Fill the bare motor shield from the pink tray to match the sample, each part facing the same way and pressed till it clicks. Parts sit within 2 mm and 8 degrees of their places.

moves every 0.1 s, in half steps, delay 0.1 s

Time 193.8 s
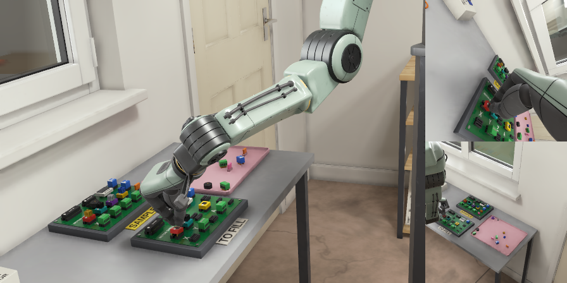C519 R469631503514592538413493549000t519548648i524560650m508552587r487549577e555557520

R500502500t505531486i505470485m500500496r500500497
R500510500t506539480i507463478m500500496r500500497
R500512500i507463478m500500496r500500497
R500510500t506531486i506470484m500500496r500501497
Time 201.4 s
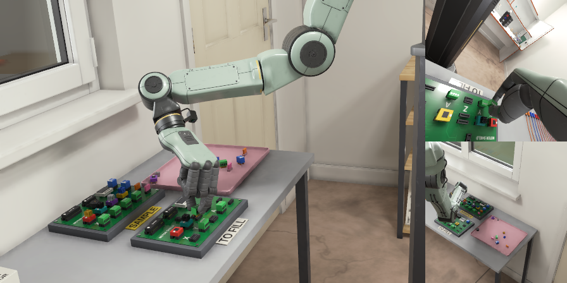C519 R480627504491598481576495436002t520541648i521570649m508554575r486552567e540553539

R493518472498476500500
R499522488498490500500
R500520498
R498514500
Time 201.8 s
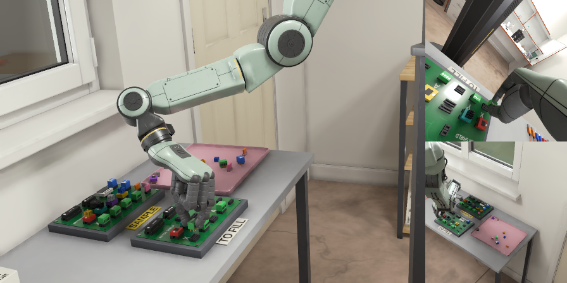C519 R479632498494598479585494448002t520541648i521570649m508554575r486552567e533549536

R498506502
R500502500
R502502500
hold
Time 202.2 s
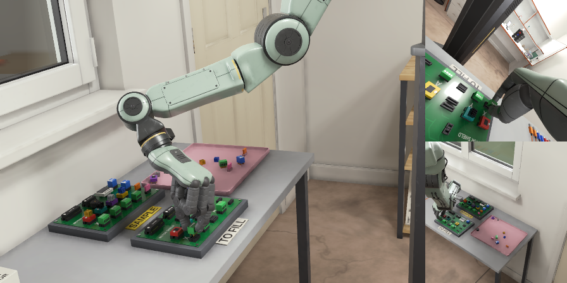C519 R479633498494598479585494448002t520541648i521570649m508554575r486552567e533548536

hold
hold
R498502500502496500500
R500504498502492500500
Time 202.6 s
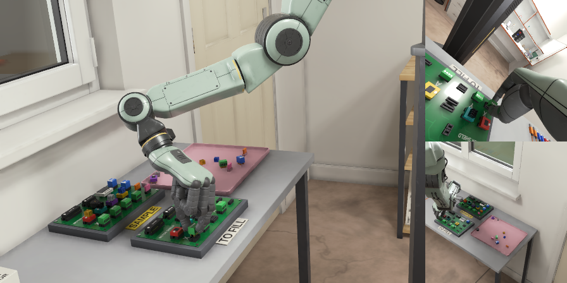C519 R479633498494598480586495449002t520541648i521570649m508554575r486552567e532548536

R500506498
R500510500500498500500
R500510502500498500500
R500508502
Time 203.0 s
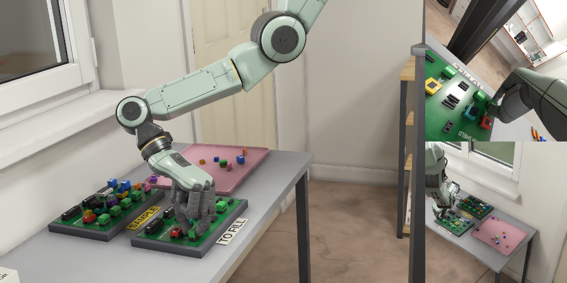C519 R479635498495598480587495452002t520541648i521570649m508554575r486552567e530546535

R500508500
R502510500
R502510500
hold
hold
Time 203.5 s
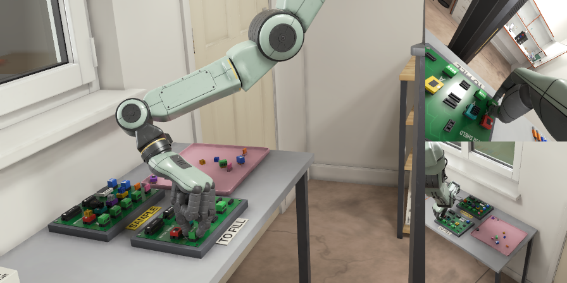C519 R479636498495598480587495452002t520542648i521571649m508554575r486552567e529546535

hold
R502504500t501505499i500496499
R500502500t499500500i500499500
R500500500t500499500i500501500
R502496500
R502490500t500499500i500501500
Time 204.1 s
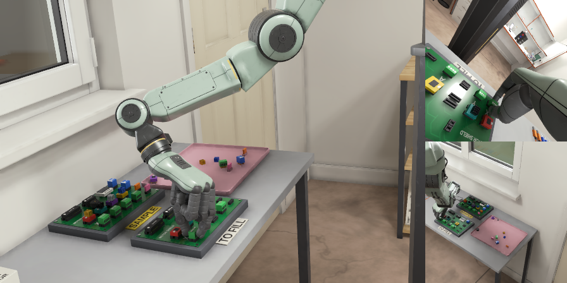C519 R479636498495598480587495452004t519540648i521572650m508554575r486552567e530546535

R500482500t500501500i500499500
R500470508500506500500t501499500i500501500
R501462522500512500500t501498500m500500501r500499501
R503462552502526498500t500497500i499502500m500499506r500498505
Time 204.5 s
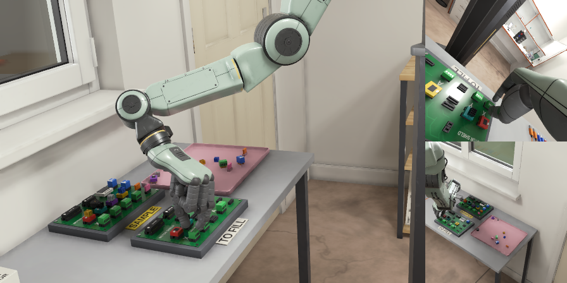C519 R479630500494598480585495448005t520539648i521573649m508554576r486552568e535550537

R502462580504540496500t499497500i499503500m500499505r501497508
R501476600504550496500m500499508r501497508
R500492612504556496500t500499500m499501505r500499506
R502500616502560494500m499502505r500500504
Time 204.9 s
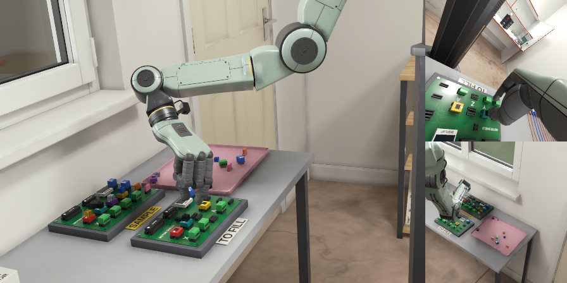C519 R479624521490599486561495421009t519536648i521576650m508553584r487548577e546556547

R502500616504560494500m500500503
R502500618504560494500m500500502r500500502
R500500618504560496500m500500502
R500502618502562496500m500500502
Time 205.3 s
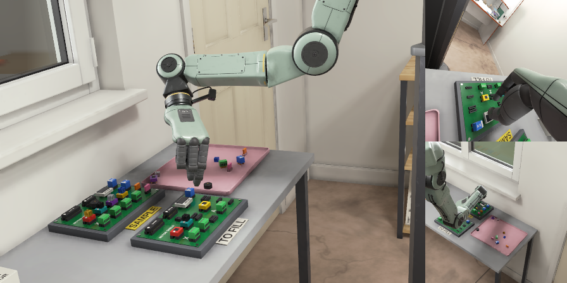C519 R479624547489599493520495402009t519536648i521576650m508554587r486549580e555560556

R500502618502560494500
R500500618502560494500m500499501
R498500618502560494500m500499501
R500500620500560494500
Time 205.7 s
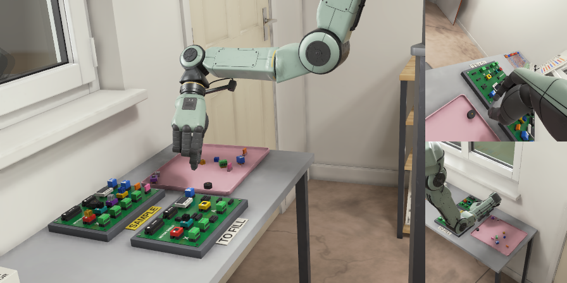C519 R479624573492600497474495404009t519536648i521576650m508553589r486549580e560560562

R500500620500560494500
R500502620500560494500
R498504618500562496500
R498516614500560496500
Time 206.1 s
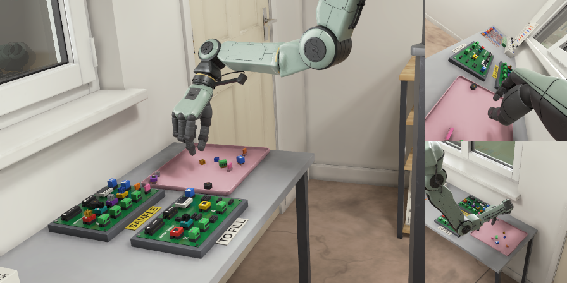C519 R479625599495600498433495426009t519536648i521576650m508553589r486549580e562559570

R500532610498554496500
R500536588500544498500
R499532562502532498500
R500526534502518498500
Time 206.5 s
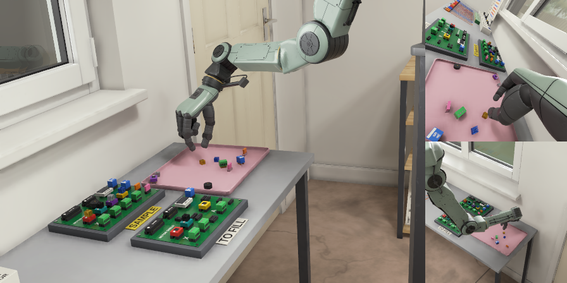C519 R479631618497600497413496452009t519536648i521576650m508553589r486549580e561557577

R499518514
hold
R500504500
hold
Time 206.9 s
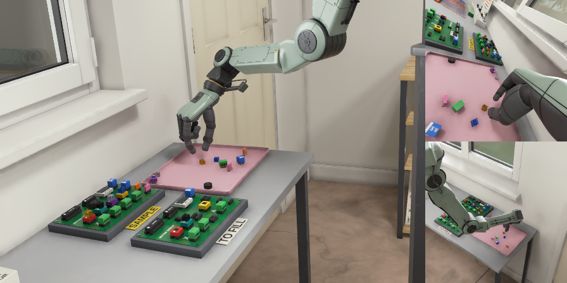C519 R479634620497600498411497454009t519536648i521576650m508553589r486549580e560556578

hold
hold
R504512494500504500500
R508526490500506500500
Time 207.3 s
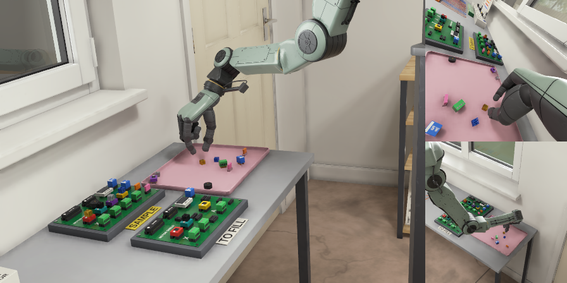C519 R479635620497600498411497455009t519536648i521576650m508553589r486549580e561557577

R508530492
R504526496t500501500
R500520500t500504500i500497500
R498514500
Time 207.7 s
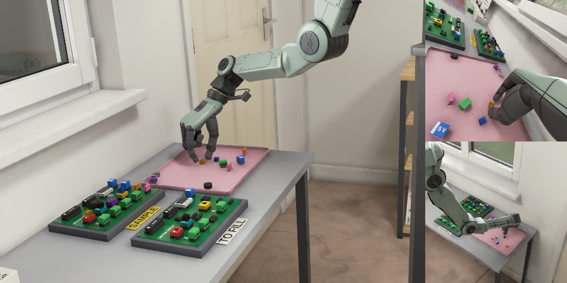C519 R481641619497600498410497456007t520538648i521576650m508553589r486549580e561557577

Rt500504500
Rt500503500i500497500
Rt500503500
Rt500503500i500497500
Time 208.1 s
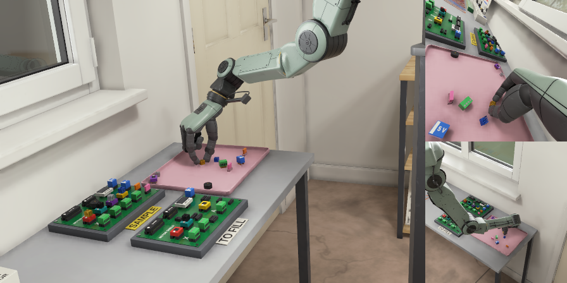C519 R480642619497600498410497456001t520542649i521572650m508553589r486549580e561557577

R500500498t500499500i500501500
R501492490500502502500t500503499i500497499r500500499
R499482474500506502500t500507498i501493498m500500496r500500496
R497474448500514500500t501509497i502491497
R492470425500520500500i501492498m500500496r500500496
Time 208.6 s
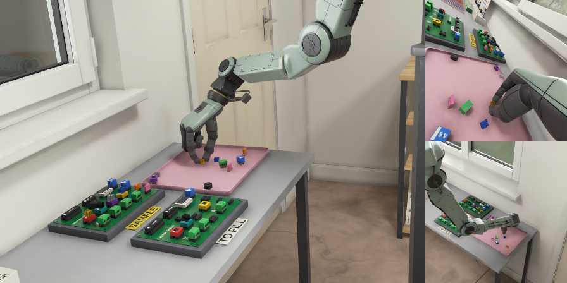C519 R480639615496600499409496460000t519543648i521571650m508553587r486549577e565560570

R491466411500522500500t501509498m500500496r500500497
R491458403500522500500m500500496r500500497
R491456397500524500500m500500496r500501497
R490466391498528500500i501492497m500500496r500501497
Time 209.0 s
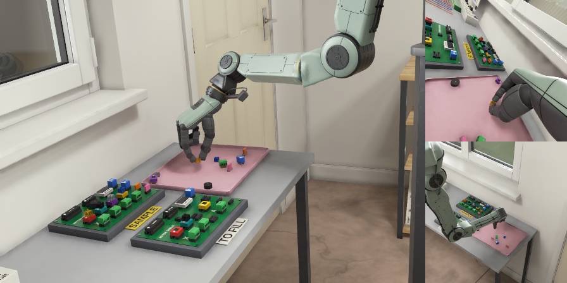C519 R478630595497600500403497476000t520544648i521571650m508553582r486549573e577565554

R490480387498528500500
R490492391498526502500m500500497r500501497
R491498397500526502500t501508497m500501497r500501497
R491500403500524502500
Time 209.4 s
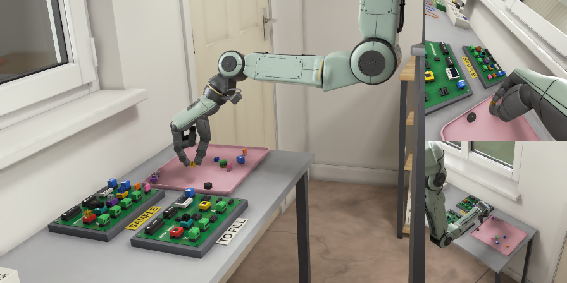C519 R476627571497600500400497497000t520543648i521571649m508553578r486550570e589566546

R491500407498522502500m500501498r500501498
R491500409498522502500
R493502410498522500500
R493500410498522500500
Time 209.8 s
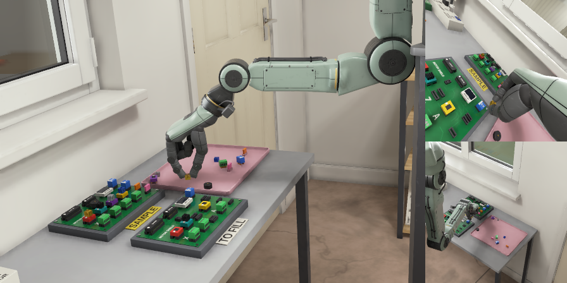C519 R474627551496600501401496514000t520543648i521571649m508554576r486551567e592566546

R491500409498522500500
R491500405498524500500
R491500403498524500500
R491500397498526500500
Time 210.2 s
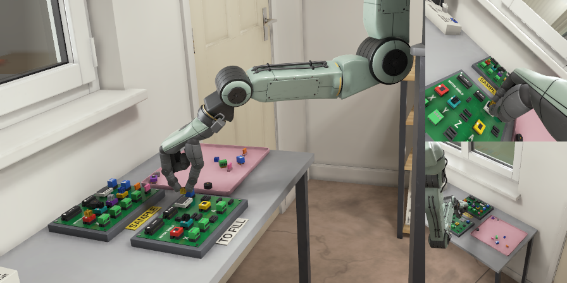C519 R472626530496600502405496532000t520543648i521571649m508554576r486551567e586566545

R490500391498528500500
R489500399498524500500
R492502419498518500500
R495508450498512498500
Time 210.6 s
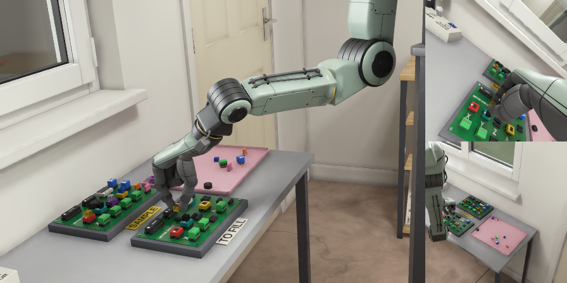C519 R470627508496600502413495549000t520543648i521571649m508554576r486551567e574564537

R497516478498506498500
R500518494
R502516498
R500510500500500500500
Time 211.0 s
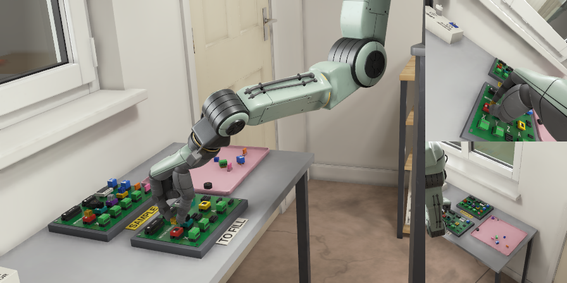C519 R469630503497600502415496553000t520543648i521571649m508554576r486551567e572564535

hold
R500502500
hold
hold
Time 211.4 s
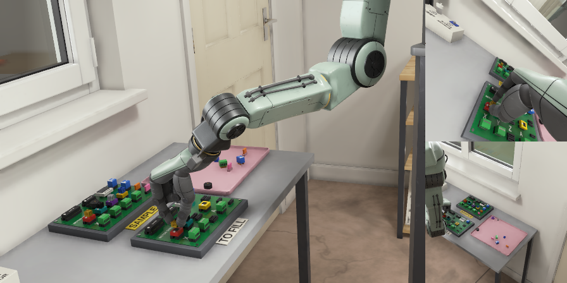C519 R469631503497600502415496553000t520543648i521571649m508554576r486551567e572564535

hold
hold
R502504500
R502506500500502500500
R500508500
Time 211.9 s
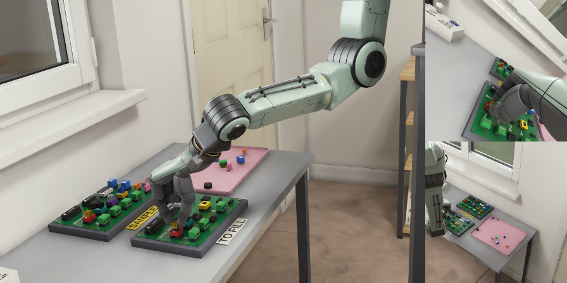C519 R470632503497600502416496553000t520543648i521571649m508554576r486551567e572564535

R500506498
R500508500
R500508500
R500506500
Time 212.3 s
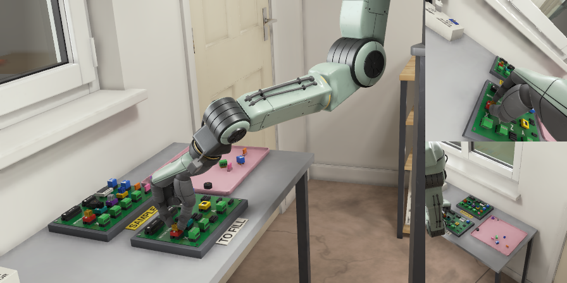C519 R470633503497600502416496554000t519544648i521571649m508554576r486551567e571564535

R500506500
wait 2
R500504500t502507498i501493498
R500502500t501503499i501497499
R500500500t500499500i500501500
R500496500
R500490500t500499500
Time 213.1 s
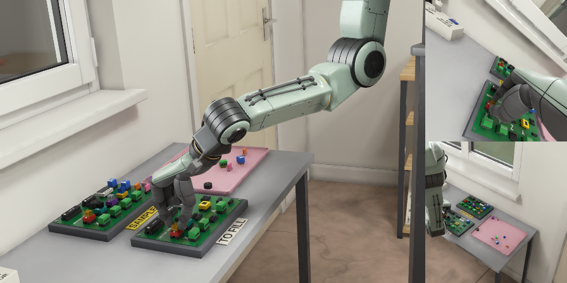C519 R470633503497600502416496554002t519542648i521572650m508554576r486551567e571564535

R500482504
R495474522500506500500t500499500i500501500
R490472546500514500500t500493500i499506500m500500502r500498505
R482480577500524498500t500491501i499508501m500498508r500497507
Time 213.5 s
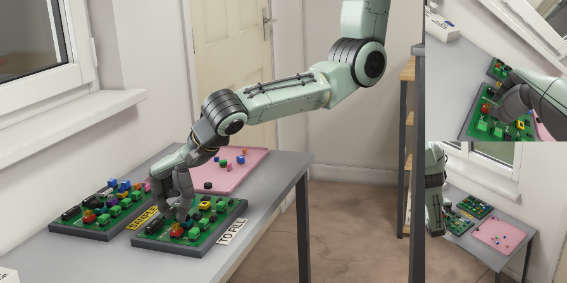C519 R468628508497600502419496558005t519540648i521574649m508554576r486551568e572564536

R477492603500534498500m500499506r500497508
R474498615500538500500m500499508r500499507
R472500619502538500500t500498500m499500506r500500505
R472498619502538500500m499500506
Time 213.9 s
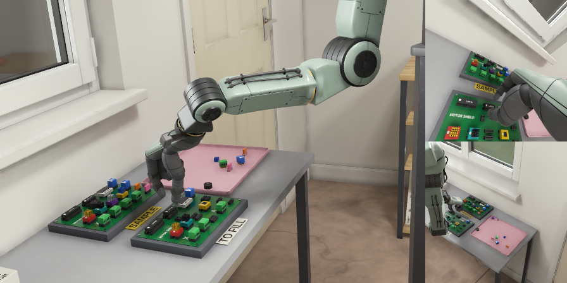C519 R463627532498600502437498577014t519533649i521580650m508552586r486548578e568563538

R472498619502538500500m500500503r500500502
R472500621502540500500m500500502r500500501
R472500621502540500500
R472500621504538500500
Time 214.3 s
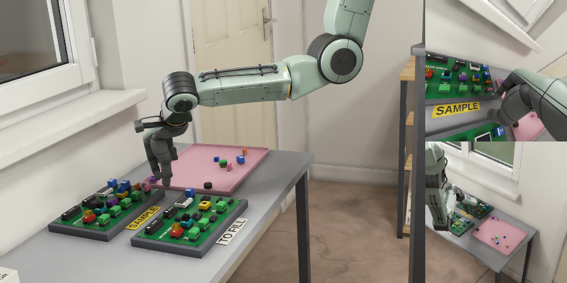C519 R457627558499600502462498593015t519532649i521580650m508552589r486548580e558561542

R472500621504538500500
R474508617502538500500
R477518607502534502500
R482524581502526502500
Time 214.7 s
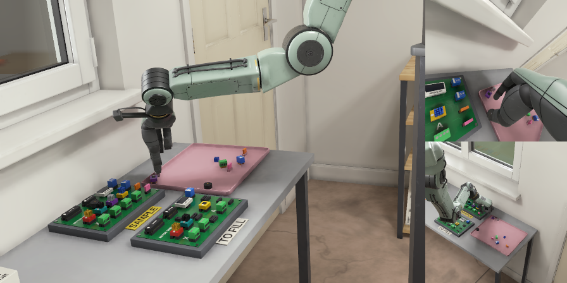C519 R452629584500600502489498599015t519532649i521580650m508552589r486548580e544555548

R487526555502518500500
R492520530502510500500
R497514510502504500500
R500508500
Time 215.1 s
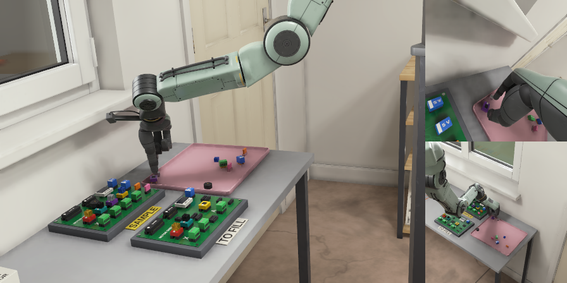C519 R450634591500600503498497600015t519532649i521580650m508552589r486548580e536551551

R500504500
hold
hold
hold
R492510500
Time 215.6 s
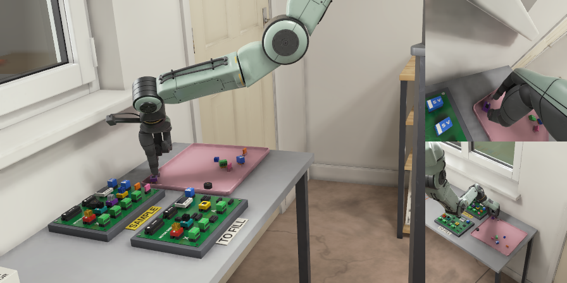C519 R450634592500600503498497600015t519532649i521580650m508552589r486548580e536551551

R488522499
R490526499
R496526500t500502500i500497500
R500520500t500505500i500494500
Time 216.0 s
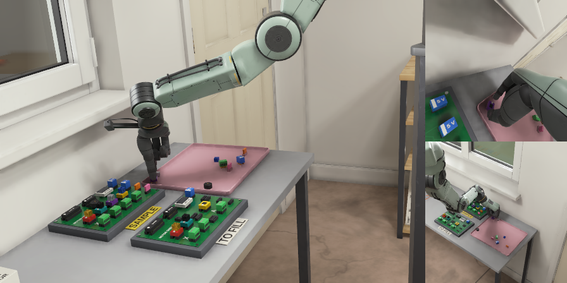C519 R448639591500600503498497600015t519532649i521580650m508552589r486548580e531547551

R502512500i500494500
R500504500t500504500i500494500
Rt500501499i500497499
Rt501505499i501493498m500500498r500500498
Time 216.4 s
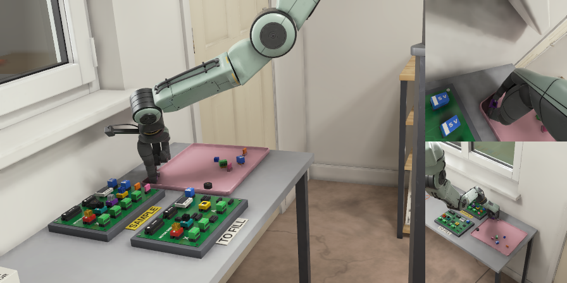C519 R448641592500600503498497600009t519536649i521575651m508552589r486548580e530547552

Rt501509497i501490496m500500496r500500496
Rt501511497
R506492498500494500500i501490497m500500496r500500496
R512484499500486500500m500500496r500500497
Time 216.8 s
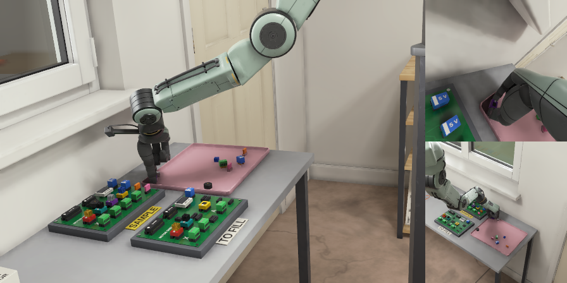C519 R448641591500600503497497600008t519536648i521574650m508552586r486548576e532548551

R522482497500478502500m500500496r500500497
R528482495500472502500m500500496r500501497
R532482496500468500500
R532484496500464500500m500500496r500501497
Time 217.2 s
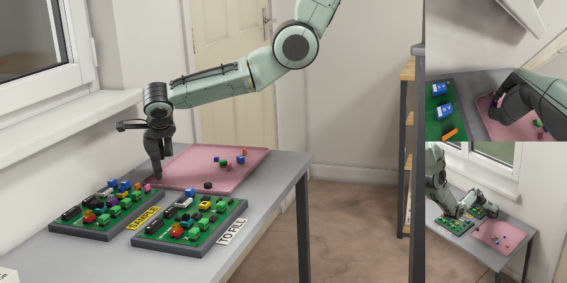C519 R453637590499600503479497598008t519536648i521574650m508553581r486549572e548557550

R542490494500456500500
R552494493500446500500m500501497r500501497
R552496493500444500500
R548498494500448502500
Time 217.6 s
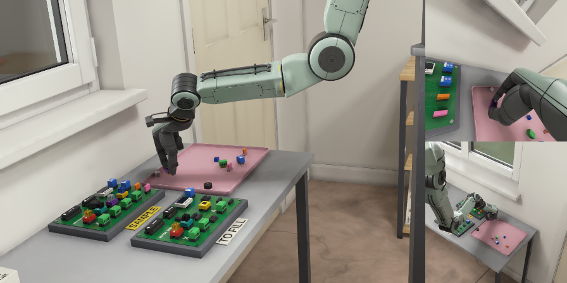C519 R462635589499600503446497584008t519536648i521574650m508553577r486550569e569564549

R546500494500450502500m500501499r500502499
R544502494500452500500
R540504494500456500500
R540504494500458500500
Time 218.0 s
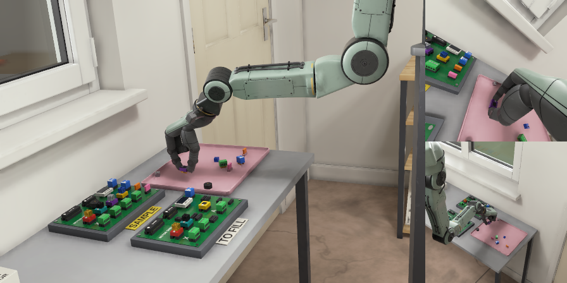C519 R472635587498600502419497558009t519536648i521574650m508554576r486552567e583566547

R534508496500466500500
R524518497500474500500
R514524499500484500500
R506524498
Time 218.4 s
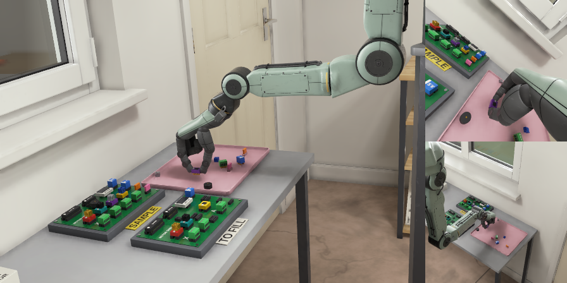C519 R479637586497600502407497537009t519536648i521574650m508555576r486552567e588566546

R502518500
R500512500
hold
R500502500
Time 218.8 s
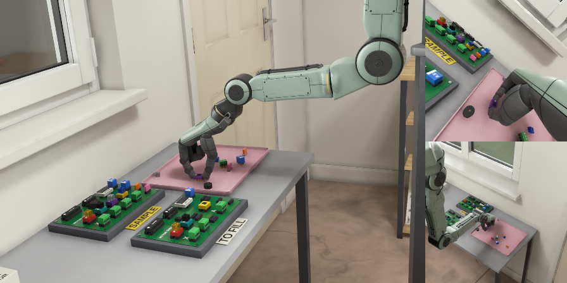C519 R479641586497600502407497536009t519536648i521574650m508555576r486552567e588566546

hold
hold
Rt501509498i501491498
Rt501504499i501496499
Rt500499500i500500499
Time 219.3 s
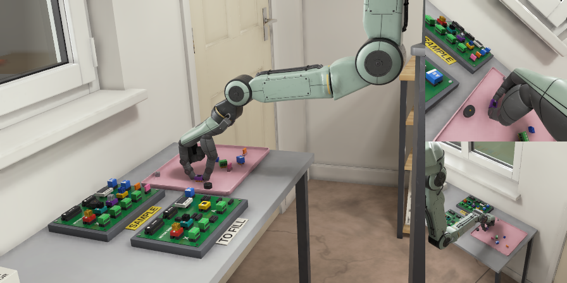C519 R479641586497600502407497536009t519536648i521575650m508555576r486552567e588566546

Ri500501500
Rt500499500
Ri500501500
Rt500498500i500501500
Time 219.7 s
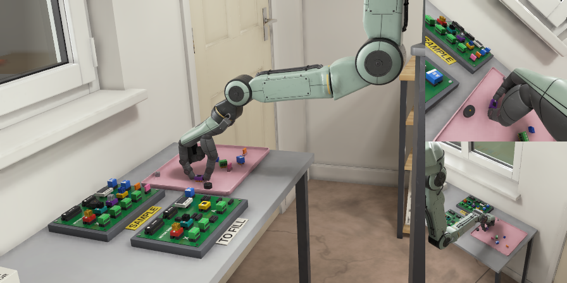C519 R479641586497600502407497536012t519534648i521576650m508554576r486552567e588566546

Rt500497500i499503500
hold
Rt500499500i499503500m500498504r500498505
Ri500502500m500499504r500496508
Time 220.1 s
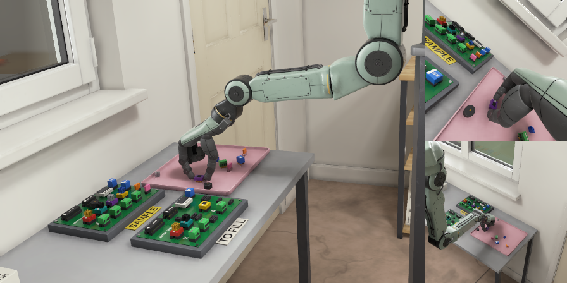C519 R479641586497600502407497536016t519532648i520579650m508554577r486551568e588566546

Rm500500507r500497509
Rm500500505r500499507
R500494500500504500500m500497506
R500484500500510500500m500498505r500500503
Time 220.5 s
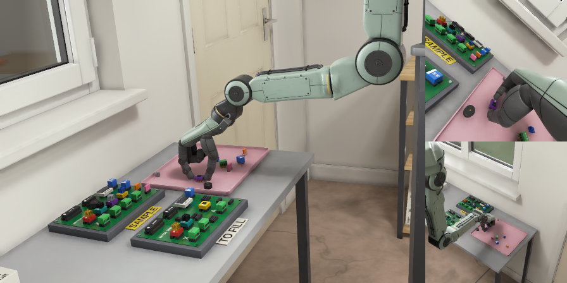C519 R479641586497600502407497538016t519532648i520581650m508552584r486549578e588566546

R502480498500522500500m500500506
R502480498500534500500
R502480498500540500500t501499501i500499500
R502484498500544500500t501500500i500498499
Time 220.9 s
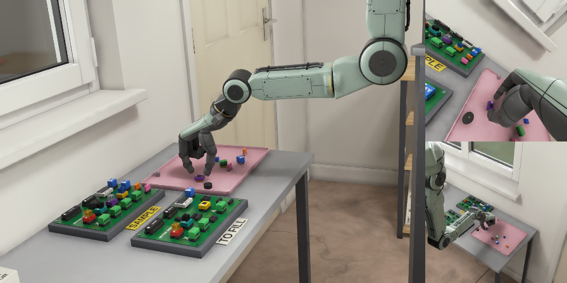C519 R480636586497600502418497558016t519532648i520581650m508552590r486548580e589566545

R502490498500546500500t501504500i501494499m500500499r500500499
R500494498500548500500t500502500i500499500m499500500r501500500
R502498498500550498500r500500501
R502500498500556498500r500500501
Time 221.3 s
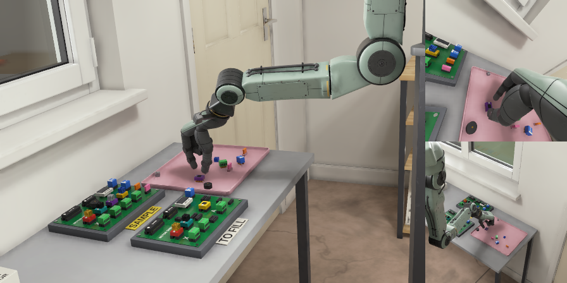C519 R480634586498600503445497583013t520533649i521578650m508552589r487548580e585566546

R502500498500562500500
R502500498500568498500
R502500498500572498500
R500498498500572498500
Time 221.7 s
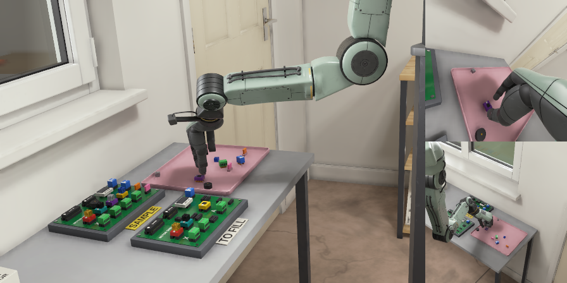C519 R481634586499600504493496600013t520533649i521579650m507552590r487548580e573564547

R502500498498568498500
R502500498498554498500
R502500500498536498500
R500500500498520498500
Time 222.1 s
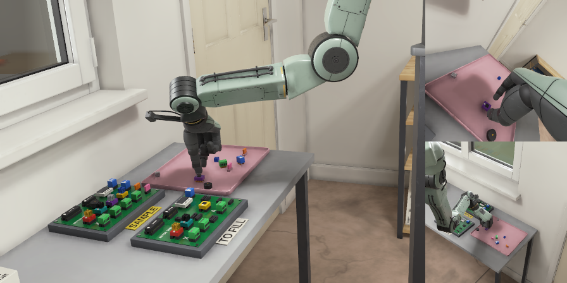C519 R481634585500600504533496594013t520533649i521579650m507552590r487548580e560561547

hold
hold
hold
hold
R494512502
